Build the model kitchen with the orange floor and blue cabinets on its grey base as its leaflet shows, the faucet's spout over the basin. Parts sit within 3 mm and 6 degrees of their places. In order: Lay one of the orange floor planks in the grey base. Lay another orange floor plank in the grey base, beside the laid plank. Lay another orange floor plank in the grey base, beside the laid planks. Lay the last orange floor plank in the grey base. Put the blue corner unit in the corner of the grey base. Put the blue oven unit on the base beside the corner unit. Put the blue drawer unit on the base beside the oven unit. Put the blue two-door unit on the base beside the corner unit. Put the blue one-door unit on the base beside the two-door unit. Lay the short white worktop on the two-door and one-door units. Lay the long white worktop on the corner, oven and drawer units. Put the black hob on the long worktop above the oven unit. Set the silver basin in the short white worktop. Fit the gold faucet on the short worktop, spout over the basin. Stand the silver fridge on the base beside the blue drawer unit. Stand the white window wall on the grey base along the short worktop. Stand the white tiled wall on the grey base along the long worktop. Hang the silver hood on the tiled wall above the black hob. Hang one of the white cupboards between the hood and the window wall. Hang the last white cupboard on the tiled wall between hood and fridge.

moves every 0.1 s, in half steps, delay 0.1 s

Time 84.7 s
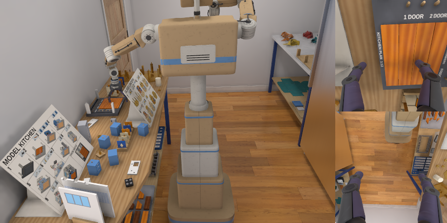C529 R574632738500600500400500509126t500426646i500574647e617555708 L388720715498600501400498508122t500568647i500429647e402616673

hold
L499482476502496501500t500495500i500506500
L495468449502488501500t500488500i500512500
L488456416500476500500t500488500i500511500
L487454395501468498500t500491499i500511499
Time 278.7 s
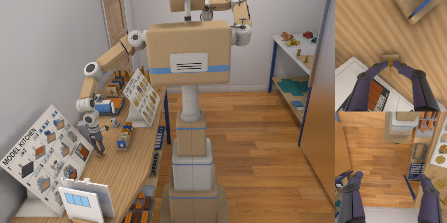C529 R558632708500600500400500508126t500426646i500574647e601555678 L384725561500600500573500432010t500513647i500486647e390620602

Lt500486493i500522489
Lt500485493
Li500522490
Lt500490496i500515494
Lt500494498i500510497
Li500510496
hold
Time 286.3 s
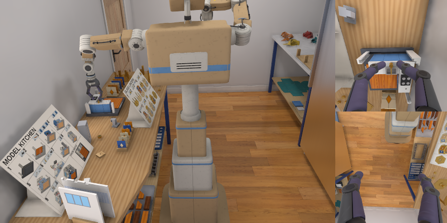C529 R558632708500600500400500508126t500426646i500574647e601555678 L359693675500600504400499505031t500524647i500477647e378589635

L498484372e501432454
L497486369
L495488373
L496490371
L493488374
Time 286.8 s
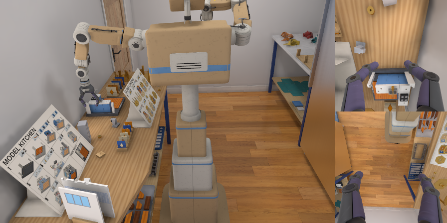C529 R558632707500600500400500508126t500426646i500574647e601555678 L358691643500600504400500505060t500539646i500462647e379571623

L493486374498496499500
L495488375496488499500
L495490378496484499500
L494494383496484499500
L498498401497488500500
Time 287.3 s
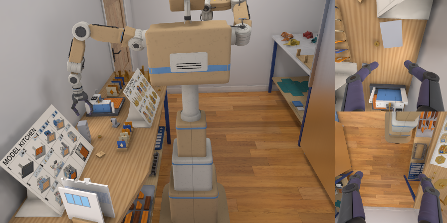C529 R558632708500600500400500508126t500426646i500574647e601555678 L356688611500600502400501497060t500539646i500462647e380566618

L499502428497492500500
L499502456
L501500480497498500500
hold
hold
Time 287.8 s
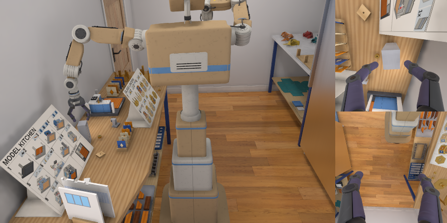C529 R558632708500600500400500508126t500426646i500574647e601555678 L355689598501600500400501492060t500539646i500462647e379570615

hold
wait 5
L503498500
hold
hold
hold
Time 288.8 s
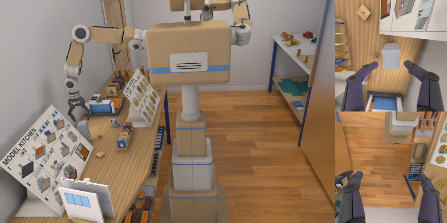C529 R558632708500600500400500508126t500426646i500574647e601555678 L355689598500600500400500492060t500539646i500462647e379570615

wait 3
L500520497502500501500e495526496
L498540499e491550505
L493540502500500503500e489562540
L498528499500500503500e492562555
L509518495e497548539
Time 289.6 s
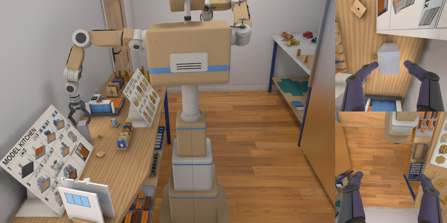C529 R558632707500600500400500508126t500426646i500574647e601555678 L354696598499600500400499492060t500539646i500462647e378577618

L509506495501498498500e498520509
L505498497e500504500
Lt500494500i500506500
Lt500488500i500512500
Lt500488500i500512500
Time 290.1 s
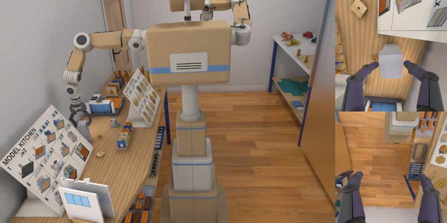C529 R558632707500600500400500508126t500426646i500574647e601555678 L355698598500600500400500491055t500536646i500465647e377583623

Lt500496499i500506499
Lt500489496i500518495
Lt500479492i500532488
Lt500474490i500538484
hold
Lt500474491i500538484
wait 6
L503494497
hold
hold
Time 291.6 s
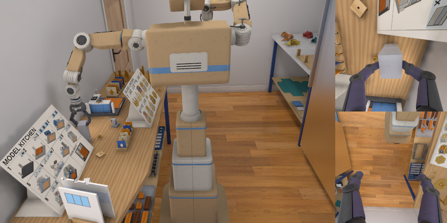C529 R558632708500600500400500508126t500426646i500574647e601555678 L355698598500600500400500491041t500529645i500471646e377583623

hold
L501484496
L503472500
L510460516e504450498
L521452535
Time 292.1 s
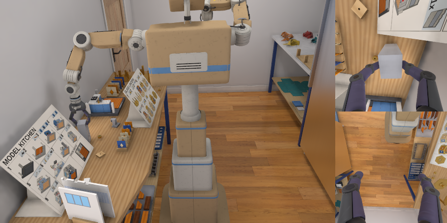C529 R558632708500600500400500508126t500426646i500574647e601555678 L355697598500600500400500491041t500529645i500471646e378580622

L529444559
L537436578500502500500
L541434589500504500500
L540436594501508498500
L536440596501516498500
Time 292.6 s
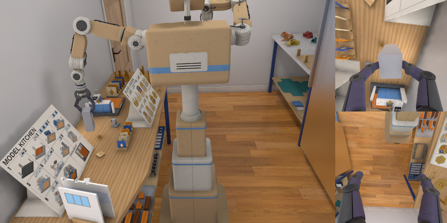C529 R558632708500600500400500508126t500426646i500574647e601555678 L363682614499600500400499492041t500528645i500471646e382559624

L536442596501522498500
L533448593500524500500e526458518
L528452589500522500500e522468520
L519464569501514498500
L512476546501508498500
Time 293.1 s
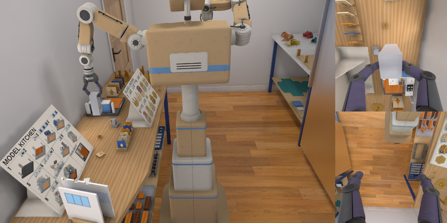C529 R558632708500600500400500508126t500426646i500574647e601555678 L371669640499600500401499510041t500528645i500471646e390545629

L508486522
L503492505
hold
hold
hold
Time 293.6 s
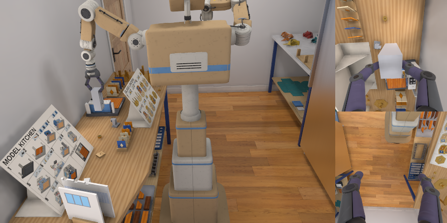C529 R558632707500600500400500508126t500426646i500574647e601555678 L372666646500600500401500514041t500528645i500471646e391543631

B503500500
B509500500
B516500500
B522500500
B528500500
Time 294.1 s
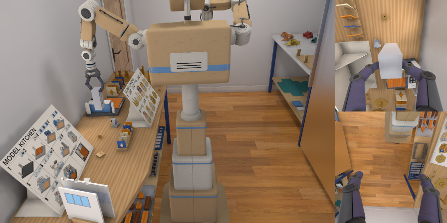C529 R558632710500600500400500508126t500426646i500574647e601555681 L372666649500600501401500514041t500528645i500471646e391543634

B533500499
B538500499
B542500500
B545500500
B546499499
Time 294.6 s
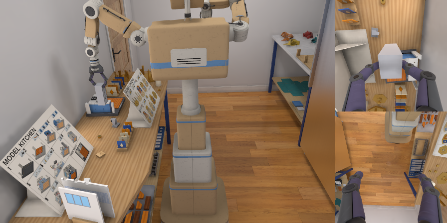C529 R560632728500600500400500508126t500426646i500574647e603555699 L374666667500600501401500514041t500528645i500471646e393543652

B546499499
B545500499
L502496494500500500500 B544500500
B541500500
B538500500
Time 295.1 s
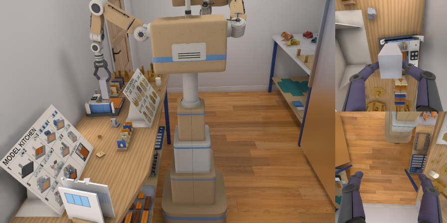C529 R562632752500600500400500509126t500426646i500574647e605555722 L376666691500600500401500514041t500528645i500471646e395543676

B533500499
L502494494 B528500499
Li500539483 B521500500
B515500500
B508500500
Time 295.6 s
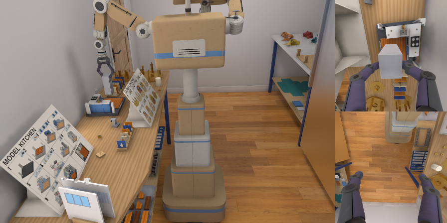C529 R564632768500600500400500509126t500426646i500574647e607555737 L377666707500600500401500514041t500528645i500471646e396543692

hold
hold
hold
hold
hold
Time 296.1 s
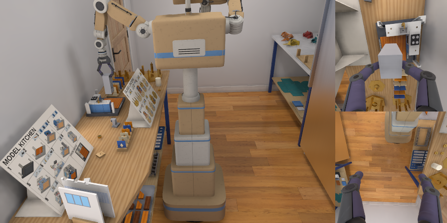C529 R564632769500600500400500509126t500426646i500574647e607555740 L378666709500600500401500514041t500528645i500471646e397543694

L498498524
L491504549500498500500
L476514578
L462524592500496500500
L444538589502494501500
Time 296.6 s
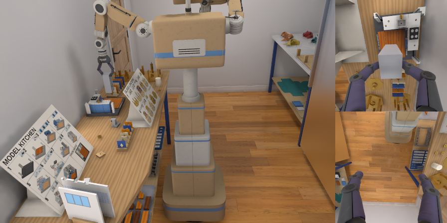C529 R564632770500600500400500509126t500426646i500574647e607555740 L375668719500600500401500513041t500528645i500471646e394548698

L431550570
L420562539502496501500
L423564507502496501500
L439552487500496503500
L463536483
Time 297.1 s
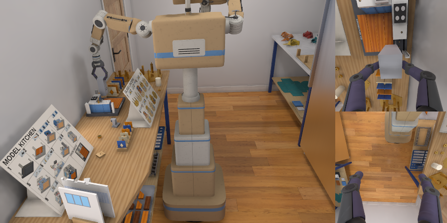C529 R564632770500600500400500509126t500426646i500574647e607555739 L359681734501600500400501509041t500528645i500471646e387571706

L484514487
hold
hold
hold
L504494495
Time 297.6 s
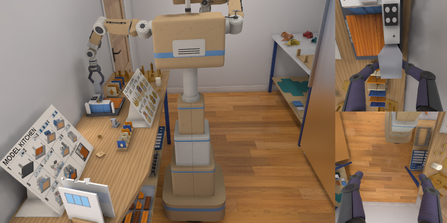C529 R564632770500600500400500509126t500426646i500574647e607555739 L351688732500600500400500508041t500528645i500471646e386578706

hold
hold
hold
hold
hold
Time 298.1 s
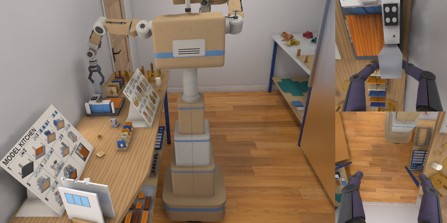C529 R564632770500600500400500509126t500426646i500574647e607555739 L351688732500600500400500508041t500528645i500471646e386578706

L505490497
hold
hold
hold
hold
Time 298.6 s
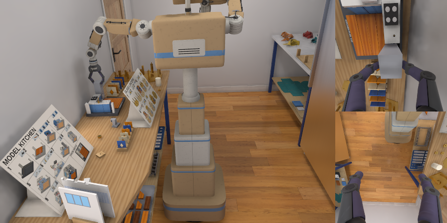C529 R564632770500600500400500509126t500426646i500574647e607555739 L351688732500600500400500508041t500528645i500471646e386578706

hold
hold
L500498490
L497502487501500498500
L493502487501498498500
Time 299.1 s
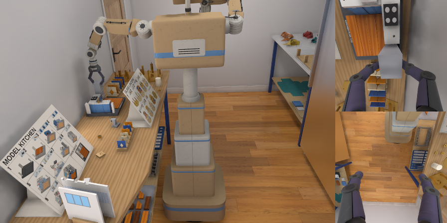C529 R564632770500600500400500509126t500426646i500574647e607555739 L351689732500600500400500508041t500528645i500471646e386578706

L494502488
L499504492
L504506495
L504508495
L504508495
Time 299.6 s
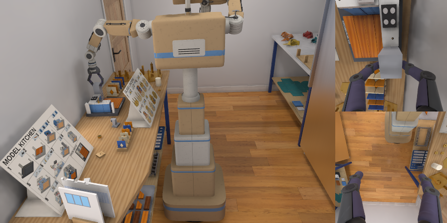C529 R564632770500600500400500509126t500426646i500574647e607555739 L350692731501600500400501507041t500528645i500471646e386581705

hold
hold
hold
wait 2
L504496495t500487497i500521494
Lt500501500i500501500
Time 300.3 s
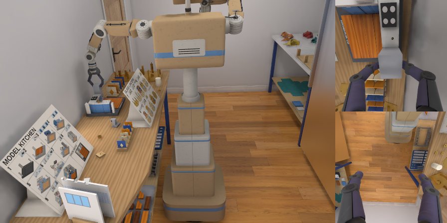C529 R564632770500600500400500509126t500426646i500574647e607555739 L350693731501600500400501507041t500529645i500471646e386583706

Lt500502500i500498500
Lt500504500i500496500
hold
hold
Lt500502500
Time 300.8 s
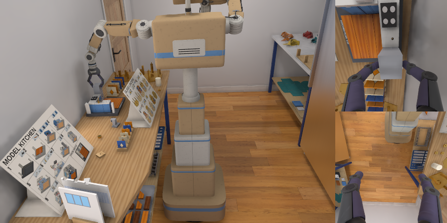C529 R564632770500600500400500509126t500426646i500574647e607555739 L349693731501600500400501507049t500533646i500467646e386583706

Li500499500
L504480495
L504458495
L504448485
L505454465500496500500
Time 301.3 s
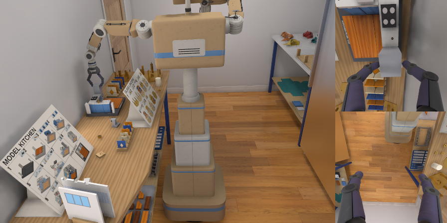C529 R564632770500600500400500509126t500426646i500574647e607555739 L349690731501600500400501507052t500535646i500466646e386581705

L505464440500486500500t500489500i500512500
L505468414500472500500
L505468401500462500500t500489500i500512500
L505470401500460500500t500498499i500504499
L505476417498470499500t500490497i500515495
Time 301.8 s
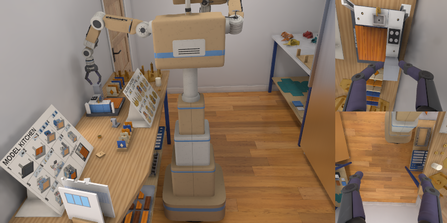C529 R564632770500600500400500509126t500426646i500574647e607555739 L350681716500600501401500490031t500524646i500477646e386567696

L502484440498482499500t500497500i500505499
L500490464498490499500t500489497i500516495
L503494484t500501501i500499501
Lt500492497i500512496
Lt500505503i500491504
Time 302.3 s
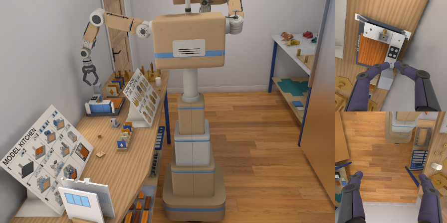C529 R564632770500600500400500509126t500426646i500574647e607555740 L350678703500600501404500474008t500515643i500490643e387562692

hold
hold
hold
L501500498
hold
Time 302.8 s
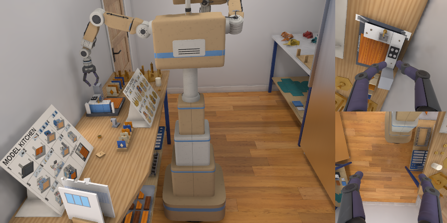C529 R564632770500600500400500509126t500426646i500574647e607555739 L350678703500600500403500474021t500519646i500482646e387562692

hold
hold
B498500501
B489498506
B477496512
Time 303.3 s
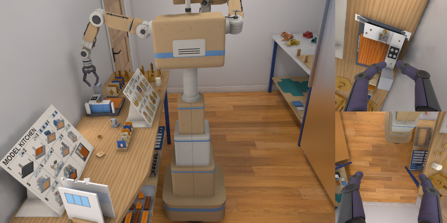C529 R563632770500600500400500509126t500426646i500574647e607555739 L350678702500600500404500474021t500519646i500482647e387563692

B465494518
B454492524
L502496491 B444490529
B439489531
B435489533
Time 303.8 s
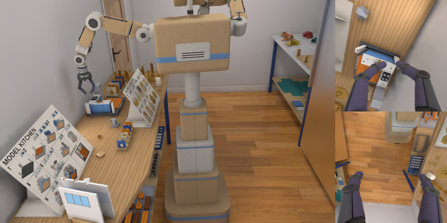C529 R558632749500600500400500500126t500426646i500574647e605555725 L351678664500600500406500466021t500519646i500482647e388562662

B435488534
B436488533
B439489531
B446491528
B456492523
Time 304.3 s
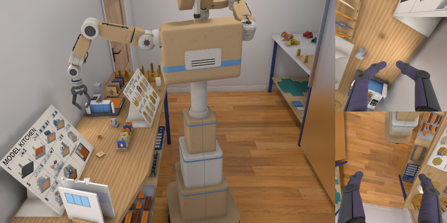C529 R553632719500600500401500489126t500426646i500574647e602555701 L358678611500600500411500455021t500519646i500482647e395563612

B466494518
B477496512
B489499506
B491501505
B483504509
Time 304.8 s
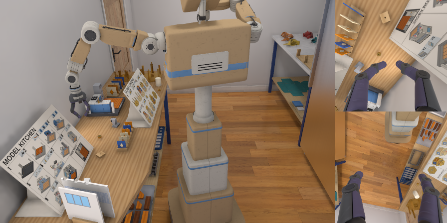C529 R552632707500600500401500484126t500426646i500574647e601555689 L362678590500600501413501451021t500519646i500482647e400563589

B472507515
B460509522
B449511527
B442512531
B438513534
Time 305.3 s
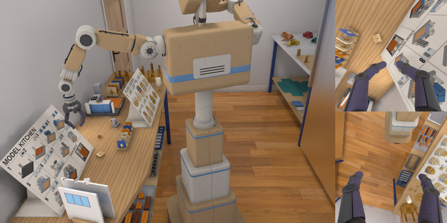C529 R544632688500600500403500477126t500426646i500574647e596555676 L362678557500600500417500445021t500519646i500482647e400563563

B435514535
B434514536
B438513534
B445512530
B454510525
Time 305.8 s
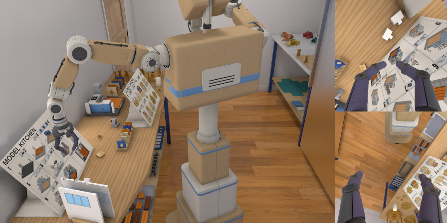C529 R533632655500600500406500465126t500426646i500574647e586555649 L369679502500600501424501435021t500519646i500482647e406563513

B464508519
B476505513
B488503506
hold
hold
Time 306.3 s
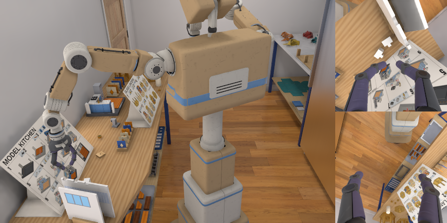C529 R530632640500600500408500460126t500426646i500574647e583555635 L374678480500600501428501431021t500519646i500482647e411562489

hold
hold
hold
hold
hold
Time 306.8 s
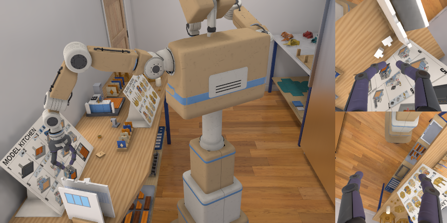C529 R530632641500600500408500460126t500426646i500574647e583555635 L374678481500600500427500431021t500519646i500482647e411563489

hold
hold
hold
L518490474500492500500
L534482445500482500500
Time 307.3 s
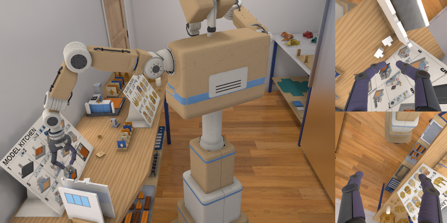C529 R530632641500600500408500460126t500426646i500574647e582555635 L374678481500600500428500431021t500519646i500482647e411563489

L552482413500464500500
L562486394500452500500
L567492385500446500500
L563498389500448500500
L548504415500464500500
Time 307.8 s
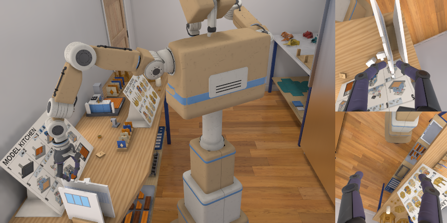C529 R530632641500600500408500460126t500426646i500574647e583555635 L388676457500600500457500410021t500519646i500481647e417560481

L535508441500478500500
L519504469
hold
hold
L504496498
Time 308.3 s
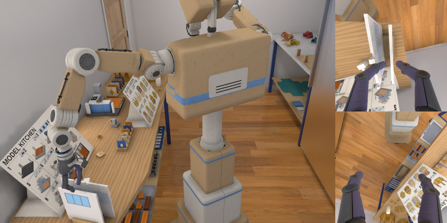C529 R530632641500600500408500460126t500426646i500574647e582555635 L394677447500600501471501404021t500519646i500481647e419562475

hold
hold
hold
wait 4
L501520498
L500540497499498502500
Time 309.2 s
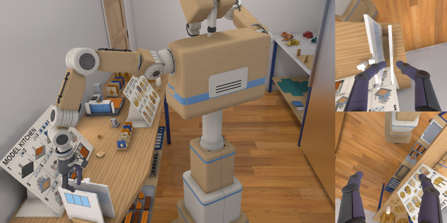C529 R530632641500600500408500460126t500426646i500574647e582555635 L394677446500600500470500404021t500519646i500481647e419562475

L501542498
L501530498
L503514500
L503502500500500500500
hold
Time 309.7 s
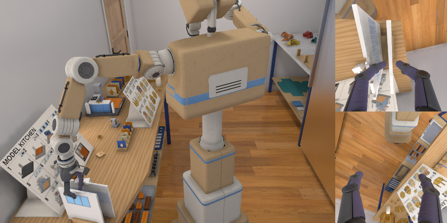C529 R530632641500600500408500460126t500426646i500574647e582555635 L393686446500600500471500404021t500519646i500481647e418570474

Lt500494500i500505500
hold
Lt500494500i500505500
Lt500494500i500505500
Lt500494500i500505500
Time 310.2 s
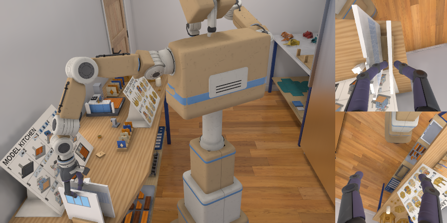C529 R530632641500600500408500460126t500426646i500574647e582555635 L393686446500600500471500404011t500514646i500486647e417570474

Lt500494500i500505500
Lt500495498i500507497
Lt500486492i500522488
Lt500477485i500535477
Lt500474484i500537475
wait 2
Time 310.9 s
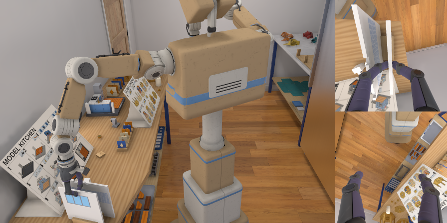C529 R530632641500600500408500460126t500426646i500574647e582555635 L393686446500600500471500404002t500508645i500490646e417570474

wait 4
L503482500
L503468500
L504458498
L504456498500502500500
L501446496500512500500
